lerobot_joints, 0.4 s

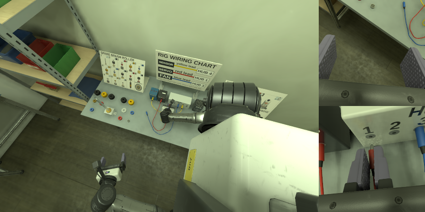R joints -21 16 -5 85 -40 -77 -65, 213 -464 68, 0 -80 -60, -100 0 0, 11. L joints -6 -6 -11 118 34 -81 130, 398 23 314, 35 -71 -62, -89 -45 1, 94. Torso joints 687. Base. Camera 177 -57 963, 12 -39 -91, -96 -29 0
{"right_j1.pos": -21.4, "right_j2.pos": 16.4, "right_j3.pos": -5.3, "right_j4.pos": 85.2, "right_j5.pos": -40.2, "right_j6.pos": -76.9, "right_j7.pos": -65.4, "right_grip.pos": 11, "left_j1.pos": -6.5, "left_j2.pos": -6.2, "left_j3.pos": -11.0, "left_j4.pos": 118.3, "left_j5.pos": 33.8, "left_j6.pos": -80.8, "left_j7.pos": 129.6, "left_grip.pos": 100, "t1.pos": 686.8, "forward.pos": 0.0, "left.pos": 0.0, "turn_left.pos": 0.0}

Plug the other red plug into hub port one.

{"right_j1.pos": -21.5, "right_j2.pos": 16.9, "right_j3.pos": -5.1, "right_j4.pos": 85.1, "right_j5.pos": -39.8, "right_j6.pos": -76.4, "right_j7.pos": -65.5, "right_grip.pos": 0, "left_j1.pos": -6.4, "left_j2.pos": -6.2, "left_j3.pos": -11.0, "left_j4.pos": 118.3, "left_j5.pos": 33.8, "left_j6.pos": -80.7, "left_j7.pos": 129.6, "left_grip.pos": 100, "t1.pos": 686.8, "forward.pos": -0.1, "left.pos": 0.0, "turn_left.pos": 0.0}
